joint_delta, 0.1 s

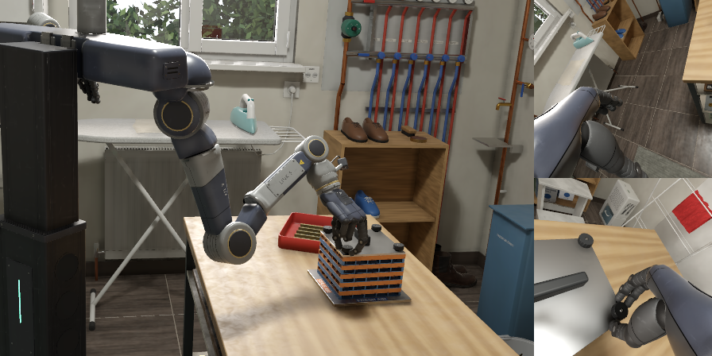R joints 62 25 -42 102 -20 -110 66, 371 -483 140, 0 0 -100, -12 -99 0, 27, tips 15 26 124, 23 68 126, 5 67 125, -10 42 56, -22 41 51. L joints -94 -66 144 125 79 -113 18, 336 358 363, 0 0 -100, -100 0 0, 96, tips 15 12 123, 21 -106 124, 4 -106 125, -13 -107 122, -28 -104 102. Torso joints 658. Base. Camera -1060 -1127 746, 82 50 -28, 54 -84 6

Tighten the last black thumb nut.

R604451463565571615289501t500500500i500500500m501501500r500498506l501498505 L501500500501500500500500 B500500500
